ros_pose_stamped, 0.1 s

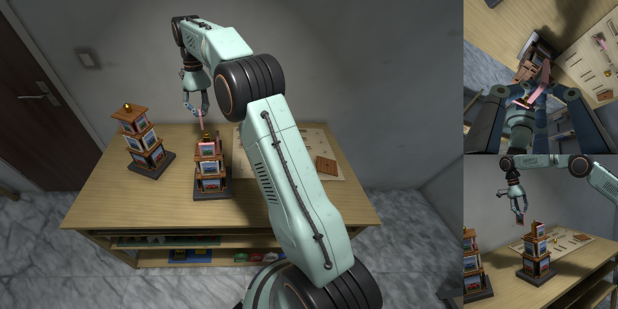R 587 -73 350, -17 4 -98, -38 -93 3, 3, tips 0 -16 147, 6 3 146, -5 4 146. Base. Head -34 47. Camera 36 166 764, 56 -38 -74, -56 -83 0
pose: {position: {x: 0.5874, y: -0.0733, z: 0.3497}, orientation: {x: -0.977, y: 0.193, z: 0.089, w: 0.002}}
gripper: {position: 0.0035}
thumb: {thumb_x: 0.0000, thumb_y: -0.0162, thumb_z: 0.1466}
index: {index_x: 0.0056, index_y: 0.0035, index_z: 0.1456}
middle: {middle_x: -0.0054, middle_y: 0.0035, middle_z: 0.1457}
base: {forward: 0.0000, left: 0.0000, turn_left: 0.000}
head: {pan: -0.593, tilt: 0.826}

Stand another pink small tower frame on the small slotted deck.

pose: {position: {x: 0.5553, y: -0.0357, z: 0.3641}, orientation: {x: -0.965, y: 0.243, z: 0.102, w: 0.013}}
gripper: {position: 0.0013}
thumb: {thumb_x: 0.0000, thumb_y: -0.0001, thumb_z: 0.1383}
index: {index_x: -0.0114, index_y: -0.0069, index_z: 0.1332}
middle: {middle_x: 0.0115, middle_y: -0.0069, middle_z: 0.1333}
base: {forward: -0.0001, left: -0.0001, turn_left: 0.000}
